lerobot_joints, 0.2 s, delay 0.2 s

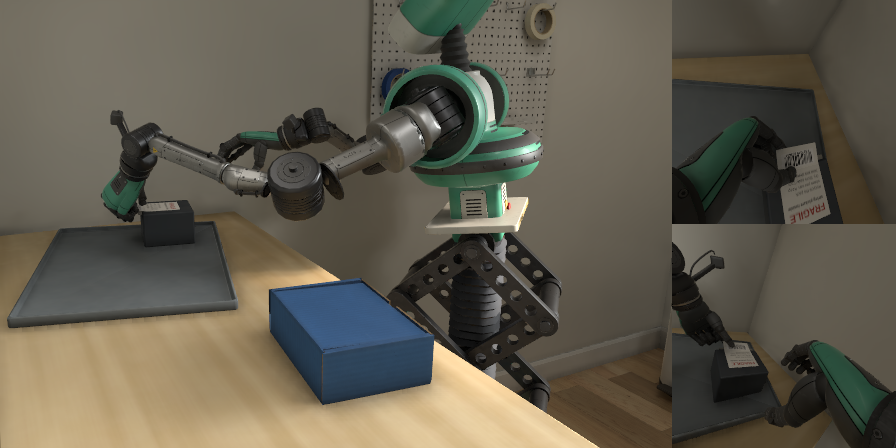R joints 65 9 -70 107 -2 -84 83, 525 135 154, 46 30 -83, 88 -7 46, 68, tips 15 5 125, 21 88 126, 4 88 125, -13 89 121, -27 91 109. L joints 62 43 -33 66 69 -70 70, 680 300 95, 16 -79 -60, -66 -53 53, 10, tips 15 -29 125, 15 -65 126, 6 -43 74, -10 -40 67, -22 -39 60. Torso joints 232. Base. Camera -205 1438 430, 33 -91 -26, -94 -35 1
{"right_j1.pos": 65.1, "right_j2.pos": 9.3, "right_j3.pos": -69.7, "right_j4.pos": 107.4, "right_j5.pos": -1.7, "right_j6.pos": -84.4, "right_j7.pos": 83.3, "right_grip.pos": 71, "right_thumb_x.pos": 15.2, "right_thumb_y.pos": 5.4, "right_thumb_z.pos": 124.5, "right_index_x.pos": 21.2, "right_index_y.pos": 88.1, "right_index_z.pos": 125.5, "right_middle_x.pos": 4.0, "right_middle_y.pos": 88.3, "right_middle_z.pos": 125.1, "right_ring_x.pos": -12.6, "right_ring_y.pos": 88.9, "right_ring_z.pos": 121.4, "right_little_x.pos": -27.3, "right_little_y.pos": 90.8, "right_little_z.pos": 108.7, "left_j1.pos": 61.7, "left_j2.pos": 42.9, "left_j3.pos": -33.1, "left_j4.pos": 66.1, "left_j5.pos": 69.1, "left_j6.pos": -70.1, "left_j7.pos": 70.2, "left_grip.pos": 10, "left_thumb_x.pos": 14.8, "left_thumb_y.pos": -29.0, "left_thumb_z.pos": 124.7, "left_index_x.pos": 15.0, "left_index_y.pos": -64.8, "left_index_z.pos": 125.9, "left_middle_x.pos": 6.5, "left_middle_y.pos": -43.3, "left_middle_z.pos": 74.2, "left_ring_x.pos": -9.8, "left_ring_y.pos": -40.1, "left_ring_z.pos": 66.6, "left_little_x.pos": -21.7, "left_little_y.pos": -39.2, "left_little_z.pos": 60.0, "t1.pos": 232.0, "forward.pos": 0.0, "left.pos": 0.0, "turn_left.pos": 0.0}

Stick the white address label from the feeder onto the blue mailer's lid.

{"right_j1.pos": 65.1, "right_j2.pos": 9.3, "right_j3.pos": -69.7, "right_j4.pos": 107.4, "right_j5.pos": -1.7, "right_j6.pos": -84.4, "right_j7.pos": 83.3, "right_grip.pos": 70, "right_thumb_x.pos": 15.2, "right_thumb_y.pos": 5.3, "right_thumb_z.pos": 124.5, "right_index_x.pos": 21.2, "right_index_y.pos": 88.6, "right_index_z.pos": 125.5, "right_middle_x.pos": 3.6, "right_middle_y.pos": 88.0, "right_middle_z.pos": 125.1, "right_ring_x.pos": -12.7, "right_ring_y.pos": 89.1, "right_ring_z.pos": 121.4, "right_little_x.pos": -27.3, "right_little_y.pos": 91.0, "right_little_z.pos": 108.6, "left_j1.pos": 62.2, "left_j2.pos": 43.1, "left_j3.pos": -32.9, "left_j4.pos": 66.8, "left_j5.pos": 69.1, "left_j6.pos": -71.1, "left_j7.pos": 70.9, "left_grip.pos": 0, "left_thumb_x.pos": 14.9, "left_thumb_y.pos": -38.0, "left_thumb_z.pos": 124.7, "left_index_x.pos": 16.4, "left_index_y.pos": -53.3, "left_index_z.pos": 126.0, "left_middle_x.pos": 6.1, "left_middle_y.pos": -43.7, "left_middle_z.pos": 74.3, "left_ring_x.pos": -10.3, "left_ring_y.pos": -40.3, "left_ring_z.pos": 66.4, "left_little_x.pos": -21.5, "left_little_y.pos": -39.2, "left_little_z.pos": 60.1, "t1.pos": 231.9, "forward.pos": 0.0, "left.pos": 0.0, "turn_left.pos": 0.0}
